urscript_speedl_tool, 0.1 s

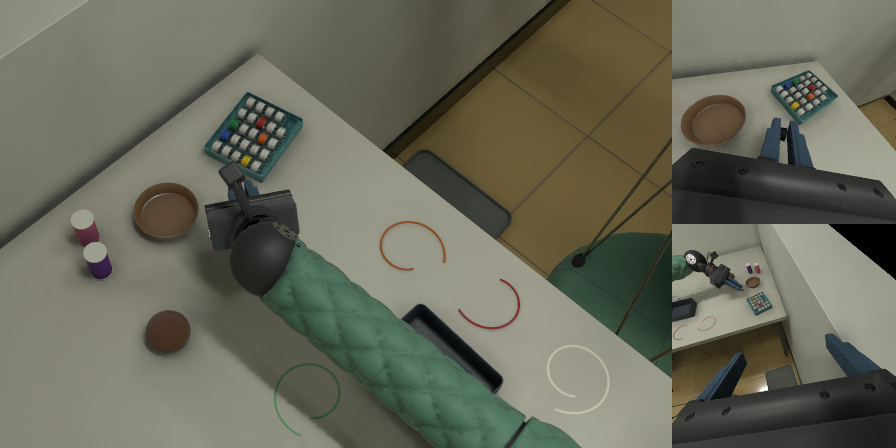R 186 826 1126, -62 64 -45, -64 -8 77, 110. L -70 1074 662, -20 57 80, 97 0 25, 11. Camera 1135, 5 87 50, 100 -5 0

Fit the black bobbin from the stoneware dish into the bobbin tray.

speedl(in_tool([0.001, -0.001, 0.001, 0.00, 0.00, 0.00]), a=5) # right
rq_move(0) # right
speedl(in_tool([0.094, 0.074, 0.084, -0.58, -0.01, 0.40]), a=5) # left
rq_move(235) # left
